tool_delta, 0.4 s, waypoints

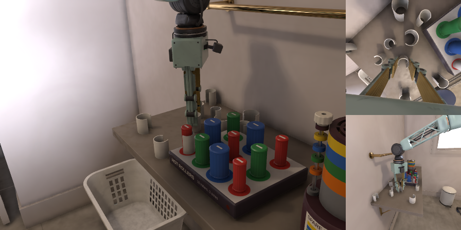R 38 390 862, 0 100 0, -25 0 -97, 39. Camera 439, -3 41 91, 100 7 0

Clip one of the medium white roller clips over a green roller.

R504512452500500501491
